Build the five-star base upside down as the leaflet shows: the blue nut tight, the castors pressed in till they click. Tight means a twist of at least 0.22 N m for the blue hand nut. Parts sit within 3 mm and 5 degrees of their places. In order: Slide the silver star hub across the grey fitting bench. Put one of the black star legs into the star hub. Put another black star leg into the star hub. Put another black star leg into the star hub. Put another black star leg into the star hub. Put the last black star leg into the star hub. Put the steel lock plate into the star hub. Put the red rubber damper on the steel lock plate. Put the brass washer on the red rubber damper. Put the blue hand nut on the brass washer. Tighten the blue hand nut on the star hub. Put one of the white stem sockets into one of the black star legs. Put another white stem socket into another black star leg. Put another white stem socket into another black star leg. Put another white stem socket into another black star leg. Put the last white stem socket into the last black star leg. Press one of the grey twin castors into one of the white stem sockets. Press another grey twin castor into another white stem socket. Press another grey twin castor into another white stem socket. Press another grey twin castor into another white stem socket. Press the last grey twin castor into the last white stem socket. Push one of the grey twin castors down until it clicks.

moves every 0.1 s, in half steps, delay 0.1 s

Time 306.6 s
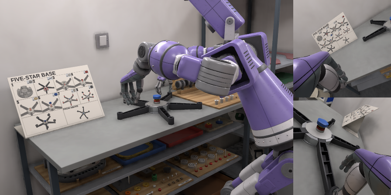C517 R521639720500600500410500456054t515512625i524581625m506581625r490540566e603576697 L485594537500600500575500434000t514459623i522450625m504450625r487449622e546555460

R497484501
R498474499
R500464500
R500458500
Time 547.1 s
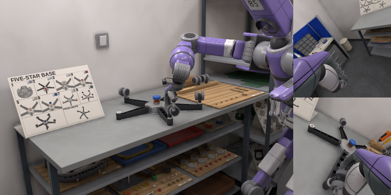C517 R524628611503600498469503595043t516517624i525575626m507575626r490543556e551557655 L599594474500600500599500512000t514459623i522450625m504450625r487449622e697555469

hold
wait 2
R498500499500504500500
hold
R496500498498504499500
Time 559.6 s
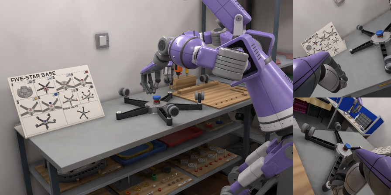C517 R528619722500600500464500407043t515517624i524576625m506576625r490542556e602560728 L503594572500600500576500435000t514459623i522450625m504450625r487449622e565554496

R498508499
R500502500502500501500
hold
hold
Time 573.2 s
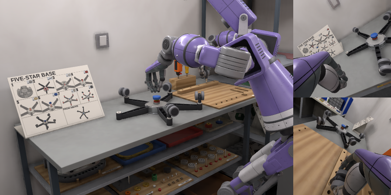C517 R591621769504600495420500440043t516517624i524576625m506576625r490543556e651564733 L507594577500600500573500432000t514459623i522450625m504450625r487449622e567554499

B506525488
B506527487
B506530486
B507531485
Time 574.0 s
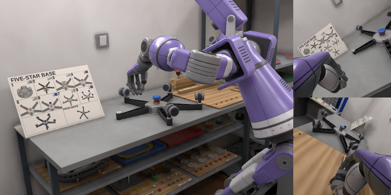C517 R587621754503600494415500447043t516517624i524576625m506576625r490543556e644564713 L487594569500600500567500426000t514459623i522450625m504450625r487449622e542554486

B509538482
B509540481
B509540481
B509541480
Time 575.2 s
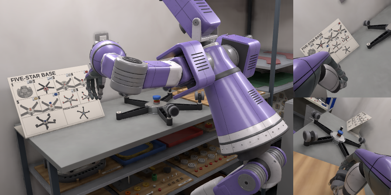C517 R576621722502600494408500461043t516517624i524576625m506576625r490543556e625564674 L446594557500600500554500416000t514459623i522450625m504450625r487449622e486554466

B509537483
B508536483
B507534483
B507532484
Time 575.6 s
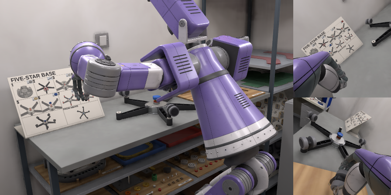C517 R571621713502600494406500466043t516517624i524576625m506576625r490543556e618564662 L433595554500600500550500413000t514459623i522450625m504450625r487449622e469554462

B507531485
B507529487
B506527488
B505524489
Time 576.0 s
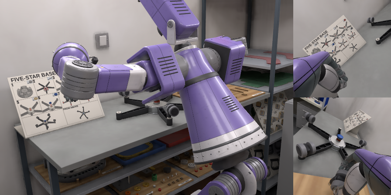C517 R567621706502600494405500470043t516517624i524576625m506576625r490543556e611564652 L423594553500600500546500411000t514459623i522450625m504450625r487449622e454554460

B505521489
B504519490
B504517492
B503514494
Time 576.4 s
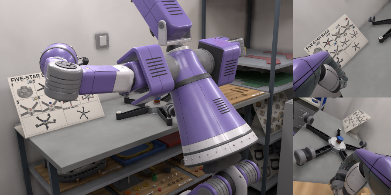C517 R564621701502600494404500473043t516517624i524576625m506576625r490543556e607564646 L415595553500600500543500410000t514459623i522450625m504450625r487449622e443554458

B502511495
B502508496
B501506497
hold
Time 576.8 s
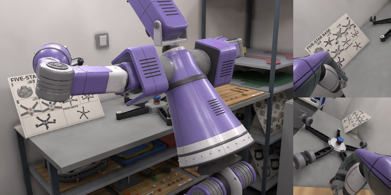C517 R563621699501600494403500474043t516517624i524576625m506576625r490543556e604564643 L412594552500600500542500409000t514459623i522450625m504450625r487449622e437554457

hold
hold
hold
hold
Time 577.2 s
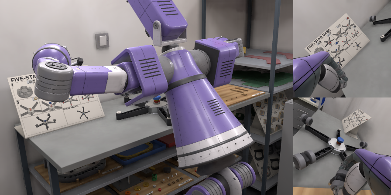C517 R563621699501600494403500474043t516517624i524576625m506576625r490543556e604564642 L412594552500600500542500409000t514459623i522450625m504450625r487449622e436554457

hold
hold
Rt502540486
hold
hold
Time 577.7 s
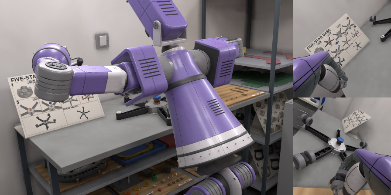C517 R563621698501600494403500474043t515517624i524576625m506576625r490543556e604564642 L412594552500600500542500409000t514459623i522450625m504450625r487449622e436554457

R498484499
R496468498500504500500
R488454493500510500500
R477446484500518500500
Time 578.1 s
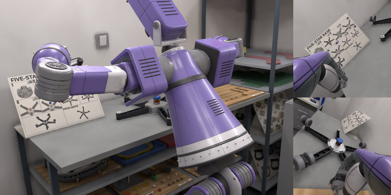C517 R562618698501600494403500475043t514517624i524575625m506576626r490543556e604564642 L411594552500600500542500409000t514459623i522450625m504450625r487449622e436554457

R456446470500534500500
R438456461500550500500
R426472453502560501500
R420484448502564501500
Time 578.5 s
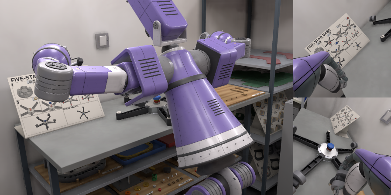C517 R554608693501600494400501498043t514517624i524575625m506576626r490543556e612563636 L412594552500600500542500409000t514459623i522450625m504450625r487449622e436554457

R418494448502564501500
R418498448502564501500
R418500448499564502500
R418500448499564502500
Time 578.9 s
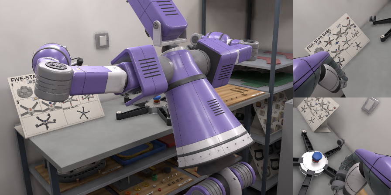C517 R535606681499600496412501548043t514517624i524575625m506576626r490543556e618565631 L411594552500600500542500409000t514459623i522450625m504450625r487449622e436554457

R416500447500566500500
R417500450502566501500e440466548 Le500502500
R418500452502566501500e415454557
R418496452502566501500t505540486i497478494m500478492e389448561
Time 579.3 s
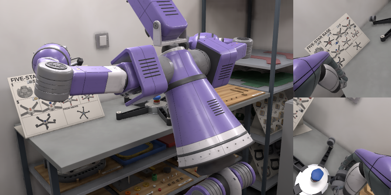C517 R520606671498600497438501579043t514517624i524575625m506576626r490543556e610562637 L412594552500600500542500409000t514459623i522450625m504450625r487449622e436554457

R419500450500564500500e366452558
R417500450500566500500e346454550
R417500450501566498500e335460536
R418498448499566497500e334466518
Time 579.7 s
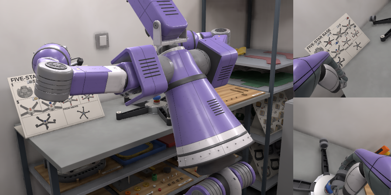C517 R503606661497600500481500598043t515517624i523575625m507576625r490543556e585551649 L412594552500600500542500409000t514459623i522450625m504450625r487449622e436554457

R418500448498564499500e334466497
R417500450498564499500e342452474
R417498450501564498500e346446454
R417498450501564498500e354446436
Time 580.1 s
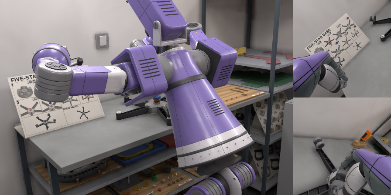C517 R486606651498600500527501596043t515517624i523575625m507576625r490543556e551543649 L412594552500600500542500409000t514459623i522450625m504450625r487449622e436554457

R417500450501564498500e365470429
R421506451500562500500e380506436
R426524453498556499500e395538446
R440542463497546501500e416552458
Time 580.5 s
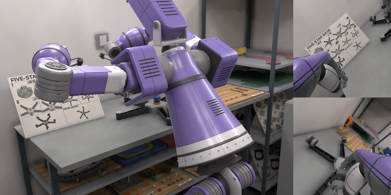C517 R469606640500600501568499574043t516517624i523576625m507576625r490543556e522538635 L411594552500600500542500409000t514459623i522450625m504450625r487449622e436554457

R460554476499532502500e443550471
R479556487500516500500e468550489
R491544496500506500500e487542501
R496532498e495536507
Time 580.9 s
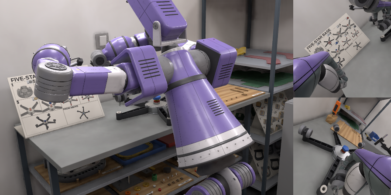C517 R460616634501600500584499554043t516517624i523575625m507576625r490543556e509548629 L411594552500600500542500409000t514459623i522450625m504450625r487449622e436554457

R500516500e500516504
R500506500
hold
hold
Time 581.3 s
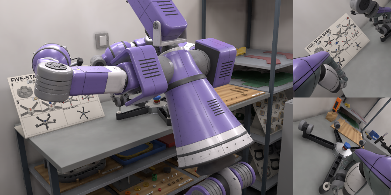C517 R460621634500600500584499554043t516517624i523575625m507576625r490543556e508553629 L411594552500600500542500409000t514459623i522450625m504450625r487449622e436554457

hold
R497500501499500502500
R497502501498500504500
R496502500498500504500
R496504500498500504500
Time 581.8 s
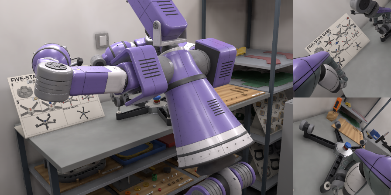C517 R459621634499600499584501554043t516517624i523575625m507576625r490543556e508553630 L411594552500600500542500409000t514459623i522450625m504450625r487449622e436554457

R497506501
R500510500
R500512500
R500512500
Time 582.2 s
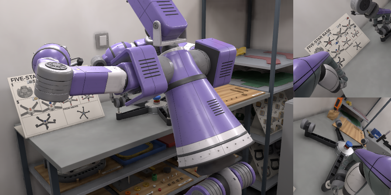C517 R458623634498600499584503554043t516517624i523575625m507576625r490543556e508554630 L411594552500600500542500409000t514459623i522450625m504450625r487449622e436554457

R500510500
R500510500
R500512500
R500512500
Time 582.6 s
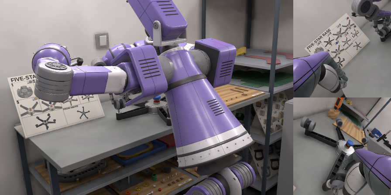C517 R458625634498600499584503554043t516517624i523575625m507576625r490543556e508555630 L411594552500600500542500409000t514459623i522450625m504450625r487449622e436554457

R500512500
R500510500
R500508500
hold
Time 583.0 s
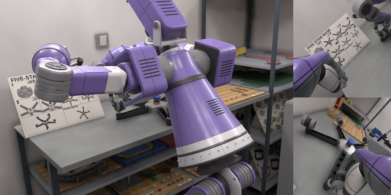C517 R458627634498600499584503554043t516517624i523575625m507576625r490543556e508557630 L411594552500600500542500409000t514459623i522450625m504450625r487449622e436554457

hold
R500504500
R500508500
R500508500
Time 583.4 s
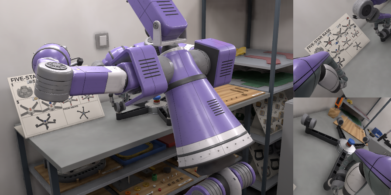C517 R458628634498600499584503554043t515517624i523575625m507576625r490543556e508557630 L412594552500600500542500409000t514459623i522450625m504450625r487449622e436554457

R500510500
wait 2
R499502502
R499498502
R499494502t503541486
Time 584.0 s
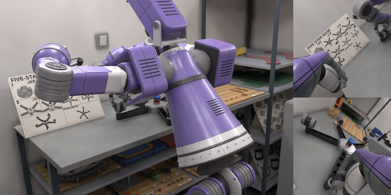C517 R458628634497600499584503554043t515517624i523575625m507575625r490543556e508557630 L412594552500600500542500409000t514459623i522450625m504450625r487449622e436554457

R499492502
R500492500
hold
hold
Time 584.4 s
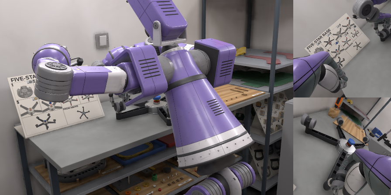C517 R458628634497600499584503554043t515517624i523575625m507576625r490543556e508557630 L411594552500600500542500409000t514459623i522450625m504450625r487449622e436554457

hold
hold
R500500500
hold
hold
hold
R500500500500500500500
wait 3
Rt501530492i499485497m499485495
Rt500509499i500495500m500495499
Rt500499500i500501500m500501500
Rt500499500i500501500
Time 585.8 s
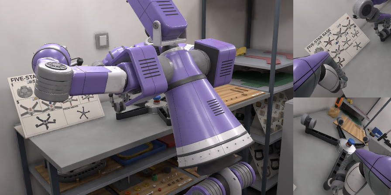C517 R458628634497600499584503554045t515516625i524576626m506576626r490543556e508557630 L411594552500600500542500409000t514459623i522450625m504450625r487449622e436554457

Rt500499500i500502500m500502500
Rt500499500i500502500m500502500
Rt500494500i500506500m500506500r500499502
Rt500490500i500510500m500510500r500499505
Rt500493500i500507500m500507500r500497506
